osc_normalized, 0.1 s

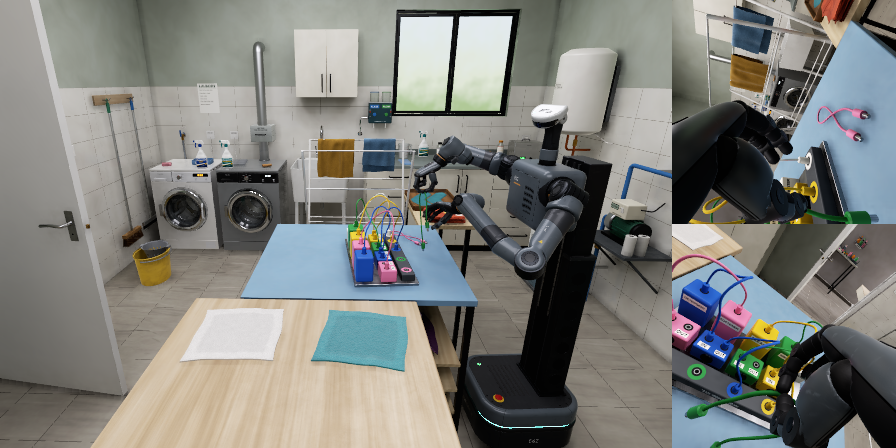R 529 -52 298, 1 1 -100, 99 -11 1, 0, tips 18 36 108, 24 51 109, 6 45 63, -14 43 56. L 471 -86 153, 63 -14 -76, -10 96 -26, 44, tips 16 -17 124, 26 -77 125, 6 -77 125, -15 -78 121. Base. Camera 956 1526 736, -4 -94 -34, -100 4 0

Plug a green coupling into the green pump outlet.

[0.000, 0.000, 0.000, 0.000, 0.000, 0.000, 0.99, 0.000, 0.000, 0.000, 0.000, 0.000, 0.000, 0.000, 0.000, 0.000, 0.000, 0.000, 0.000, 0.000, 0.000, 0.000, 0.000, 0.000, 0.000, 0.08, 0.000, 0.000, 0.000, 0.000, 0.000, 0.000, 0.000, 0.000, 0.000, 0.000, 0.000, 0.000, 0.000, 0.000, 0.000]
